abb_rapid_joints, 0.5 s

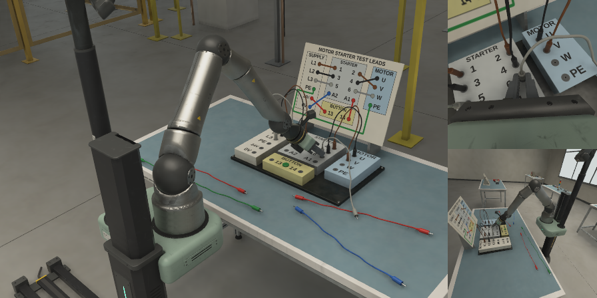R joints -23 44 -26 112 18 -13 13, 658 -45 916, 65 -27 -71, -38 -93 0, 12. Torso joints 565. Base. Camera -710 -1002 1888, 60 63 -49, 70 -71 -7
MoveAbsJ [-22.8,44.2,-26.2,112.2,17.9,-13.2,13.2], vmax, fine, tool0;
g_MoveTo 11.7;
Set_torso [565.1];
Set_base [0.0,0.0,0.0];

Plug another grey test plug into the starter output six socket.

MoveAbsJ [-21.9,46.1,-25.2,111.5,17.8,-14.1,13.6], vmax, fine, tool0;
g_MoveTo 0.0;
Set_base [0.0,0.1,0.0];
